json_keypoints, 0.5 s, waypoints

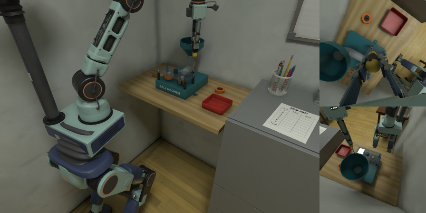R 534 -246 1092, 0 0 -100, -81 -58 0, 32. Base. Camera -452 -622 1425, 70 43 -57, 50 -86 -2
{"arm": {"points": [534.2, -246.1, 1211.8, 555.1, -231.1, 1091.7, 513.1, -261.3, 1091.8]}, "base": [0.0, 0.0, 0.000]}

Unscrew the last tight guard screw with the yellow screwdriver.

{"arm": {"points": [532.2, -229.7, 1236.5, 552.2, -224.6, 1116.3, 511.0, -237.3, 1116.6]}}
